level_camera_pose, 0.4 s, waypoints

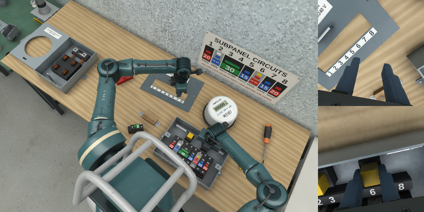R 239 1108 304, 0 100 0, 83 0 -56, 24. L 106 1020 554, -1 100 0, 7 0 -100, 36. Base. Camera 1977, 1 91 42, 100 -1 0
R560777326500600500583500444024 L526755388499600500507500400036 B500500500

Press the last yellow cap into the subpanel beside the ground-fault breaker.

R560779326500600500583500444001 L527755388
